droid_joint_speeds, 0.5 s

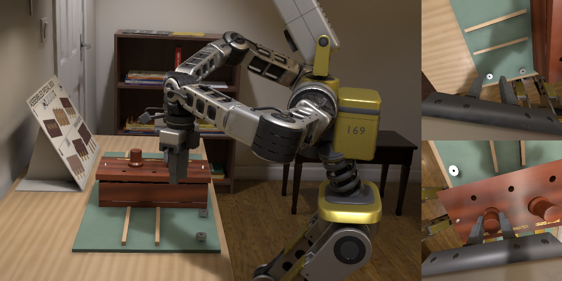R joints 114 -14 -113 69 -57 73 -33, 412 131 131, 1 1 -100, 96 28 1, 31. L joints 120 82 -108 121 99 -98 -153, 339 352 162, 0 0 -100, -21 -98 0, 34. Torso joints 349. Base. Camera 27 1531 614, 19 -94 -28, -98 -21 5

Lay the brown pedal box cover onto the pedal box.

[-0.02, -0.01, -0.01, 0.00, -0.01, -0.01, 0.00, 1.00, 0.00, 0.00, 0.00, 0.00, 0.00, 0.00, 0.00, 0.69, 0.000, 0.000, 0.000, 0.000]
